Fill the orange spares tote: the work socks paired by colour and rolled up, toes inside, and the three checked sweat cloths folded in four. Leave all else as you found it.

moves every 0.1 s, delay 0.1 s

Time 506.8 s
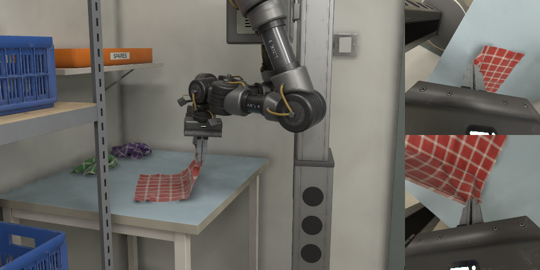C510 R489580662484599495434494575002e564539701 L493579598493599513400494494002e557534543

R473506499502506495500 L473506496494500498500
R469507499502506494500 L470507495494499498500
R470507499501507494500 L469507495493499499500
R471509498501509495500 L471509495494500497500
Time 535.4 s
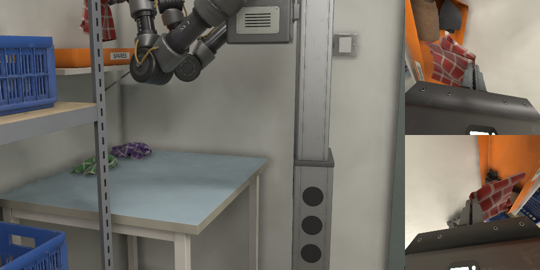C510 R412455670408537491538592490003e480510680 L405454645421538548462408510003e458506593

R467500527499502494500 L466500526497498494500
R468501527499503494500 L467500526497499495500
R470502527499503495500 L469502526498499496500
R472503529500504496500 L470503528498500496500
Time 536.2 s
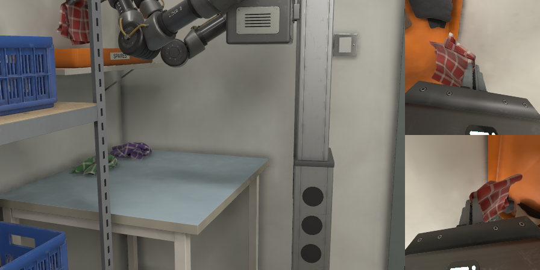C510 R389456691413549497549586484003e472499682 L382455666425551543451414516003e451489601

R483502518500502497500 L481503517
R490501510 L489501511500500499500
R495500506 L494500506
R498499502500501500500
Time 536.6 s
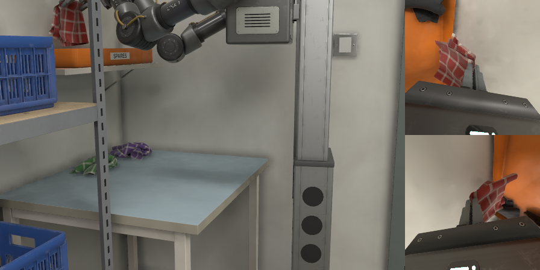C510 R383457698415552499552584483003e469494685 L375456672427553542448416517003e449481605

L499500500
hold
hold
hold
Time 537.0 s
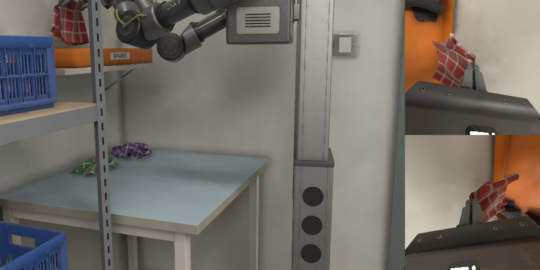C510 R383457698415552499552584482003e469494686 L374456673427553542449416517003e449481605

hold
hold
R501500500 L501500500
hold
R500503500500500499500 L500502500499500499500
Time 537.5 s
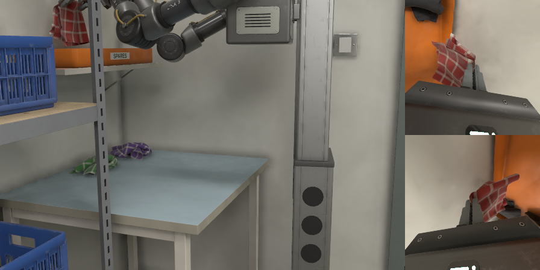C510 R383457698415552499552584482003e469494686 L374456673427553542449416517003e449481605

R500507500 L499506501
R499513501500501498500 L498513501499500498500
R499519502500502497500 L498520502499500497500
R497523503500502496500 L496523502498500497500
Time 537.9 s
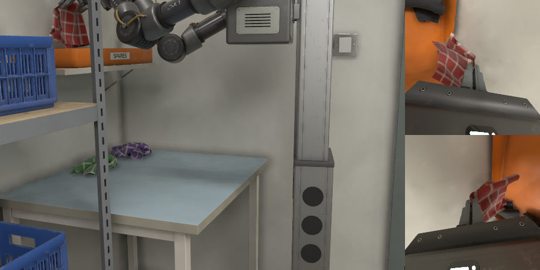C510 R383460698415553500553583482003e469495686 L374459673427555542447417518003e449481605

R494523504500502497500 L493522504498500497500
R490521505500502497500 L490520504498500498500
R487519506 L487518505
R490516505500501499500 L490517504499499499500
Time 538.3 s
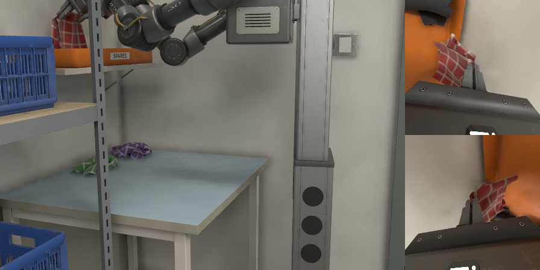C510 R380468700418557502556581481003e471499688 L371467674430558540444419520003e450483605

R498514501500500499500 L497514501499499498500
R508511497499500498500 L507512497
R516510493 L516510493499500498500
R520510491499499498500 L521510492499500498500
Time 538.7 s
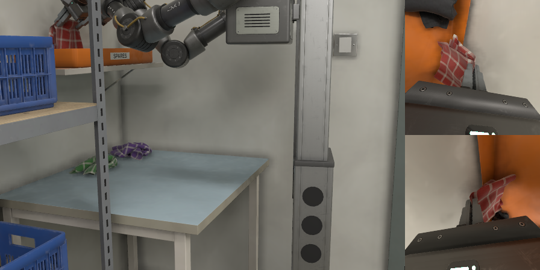C510 R379475700420559502558579480003e474502688 L370474675431561539442421520003e451486604

R520511491499499498500 L521510491499500498500
R519513492498499497500 L519513492499500497500
R517516493498500497500 L517516493498500497500
R516518493499500496500 L516518494498499497500
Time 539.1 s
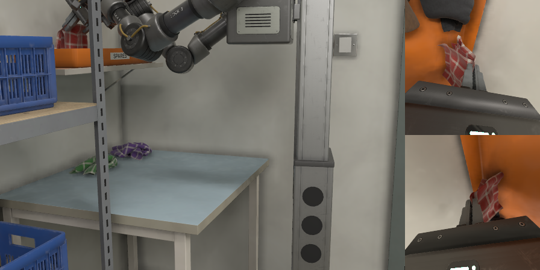C510 R387479697421562500560577479003e478507686 L378478671432563538440423521003e453493602

R516519494499500496500 L516518494498499497500
R515516494499500497500 L514516494499499497500
R512513495499500498500 L512512495499500497500
R508509496 L508509496
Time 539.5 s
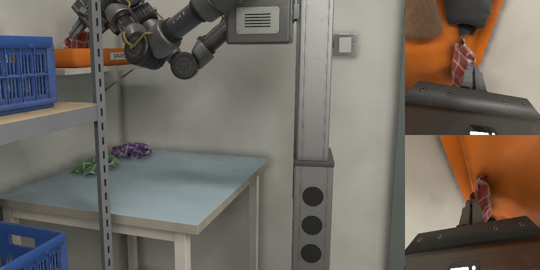C510 R393486695424565500563574477003e482512685 L384485669434566536437426522003e456498600

R505505498500500499500 L505505498499500499500
R502503499500500499500 L502503499
hold
hold
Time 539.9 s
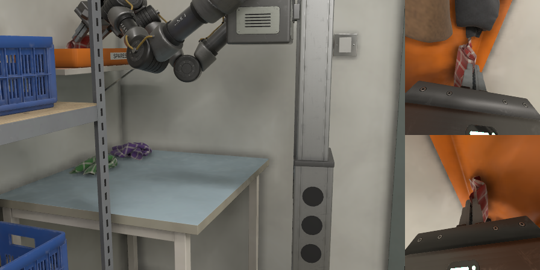C510 R395488694425566499564573477003e483513685 L386487668435568535436427523003e457499600

hold
hold
R504501499 L503502499500500499500
R507504498500500499500 L507504497
R511507496500500498500 L511507495499500498500
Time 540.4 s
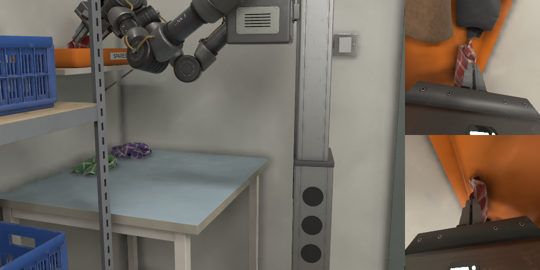C510 R396489693425566499565573477003e484514685 L387488668436568535435427523003e457500600

R514508494500500497500e508507506 L514508494499500498500
R516509493499501497500 L516509494499500497500
R516509494499501497500 L516510494
R514511494499500497500 L514511494499500497500
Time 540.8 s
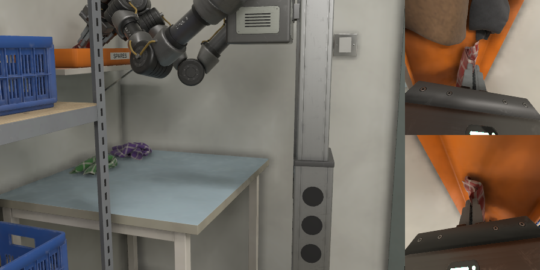C510 R401492691427569500567571476003e486516687 L392491666438570535433429523003e459503599

R512512495500500497500 L512513495499500497500
R510516495499500497500 L509515496499500497500
R508517497499500497500 L508517497499500497500
R505514497499500497500 L506514497499500497500
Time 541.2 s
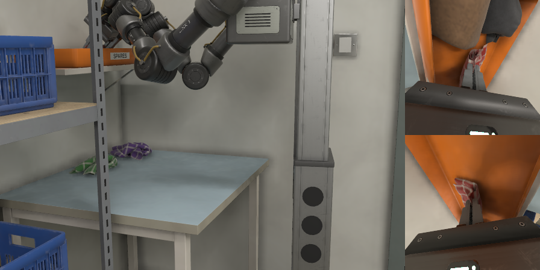C510 R406498689430572499570567475003e491520687 L396497664441573534431432524003e463508597

R504511498 L504511498499500497500
R503507499499500498500 L502507499
L501504500
L501501500
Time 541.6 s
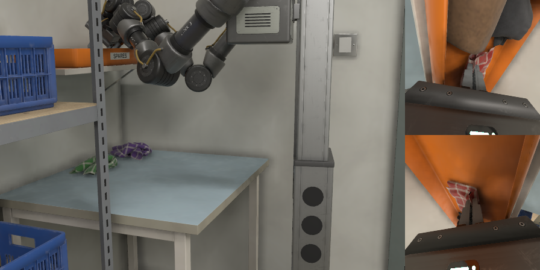C510 R407501689432573498571565475003e493521686 L398500663442575533429434525003e464509597

R500500500
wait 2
R501500500501500500512 L501499499500500500512
R501499499501500501500
R501498499 L501498499500500501500
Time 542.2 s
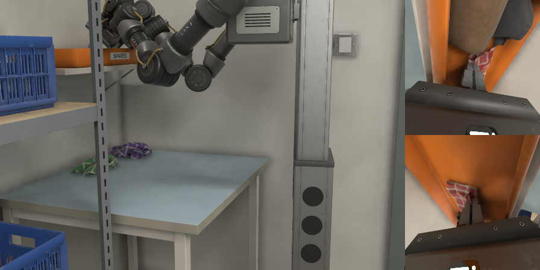C510 R407501689432573499571566475014e493522687 L398500663442575533429434525005e464509597

R501497499500500501500 L501498500
R502497499 L501497499
R502498499500500501500 L501498499500500501500
R501499500
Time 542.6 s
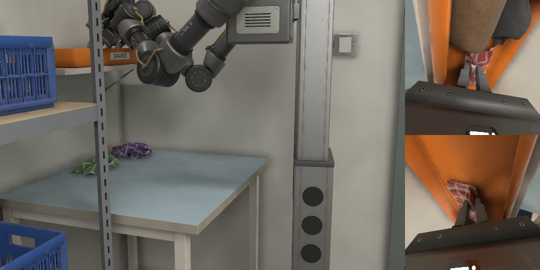C510 R407500689431573499571566475015e493522687 L398499663442574533430434525015e464509597

hold
hold
hold
R503496498 L503496499
R506492497500500501500 L507492497501500501500
